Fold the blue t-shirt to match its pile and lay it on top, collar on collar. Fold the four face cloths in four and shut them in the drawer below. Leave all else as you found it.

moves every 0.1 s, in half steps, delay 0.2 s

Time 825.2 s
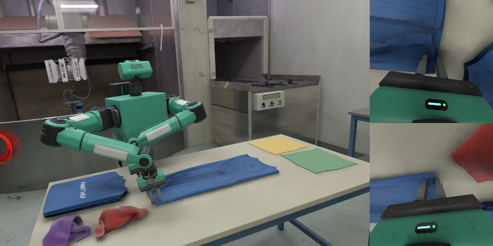C513 R458644495510599509407512464018e365558494 L442644531523595479408515465024e510565581

L502502501501500498497
R499500502500500500497
L501502503500500500497
R499500504500500500495 L501502503500500500492
L501502503
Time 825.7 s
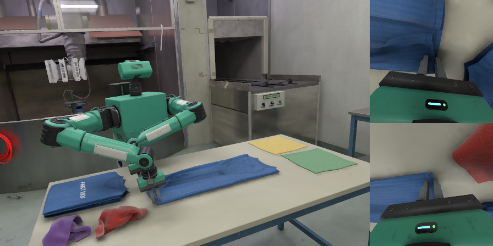C513 R458644495510599509407513464013e365558494 L443644531524595480408516465016e509565581

R499502502499500502497 L501502503500500500495
hold
L501504503500500500497
hold
R497502501500500500497
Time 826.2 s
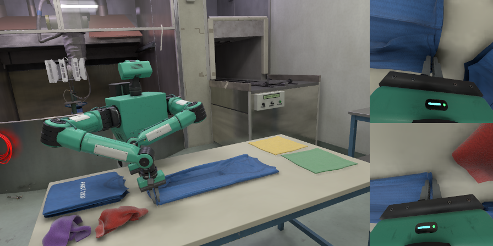C513 R458644495510599509407512464007e365558494 L443643531524595480408516465004e509565581

R497500501
R499494502499502502500 L501498503499500502500
R501486503499502504500 L503488503499500504500
R504470506498500506500 L507474505498500506500
R508456507497498507500 L511458506497500507500
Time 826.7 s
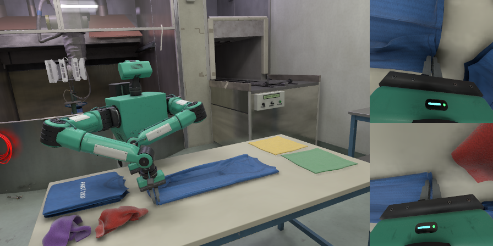C513 R458643495509599509407512465007e365557494 L443643531523595479408515465004e510565582

R514446509496500509500 L514446509496500509500
R518438509496500511500 L515440510496500509500
R518436509495500513500e537462503 L520438510496500511500e538472523
R520438510495500513500e543462506 L522438510496500511500
R522440510495500513500e547464507 L523438513496500511500
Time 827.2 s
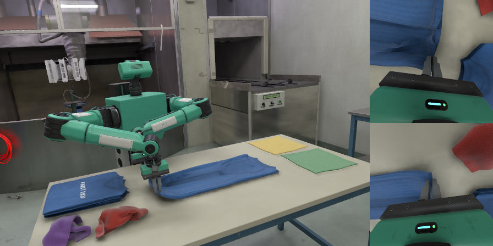C513 R462629497500600506407502464007e371549495 L447629532515596476407506464004e520559587

R525440512495500513500e544466508 L525440512496500511500
R527440512495500513500e548466509 L527442512495500513500
R529442513495500513500e553468512 L529444513495500513500
R532444516495500513500 L533446515495500513500
R534446517495500513500 L535446515495500513500
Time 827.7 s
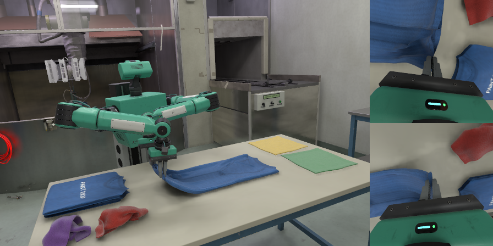C513 R469613499489599501407490465007e383540497 L454613535504596472407493465004e532553596

R537448516495500513500 L536448518496500511500
R539450517493498512500 L538450519496500511500
R537456516494498511500 L535458515496500511500
R531464514496500509500 L531464514496500509500
R522474510497500507500 L522474510497500507500
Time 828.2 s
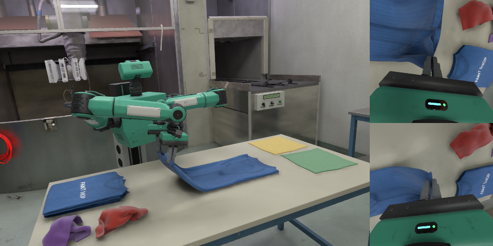C513 R479600503478597497409478465006e398532502 L464600539493594468408482465004e545551607

R514482508 L514482509
R507490505499500502500 L506492507501500503500
L501496503
R499498502
hold
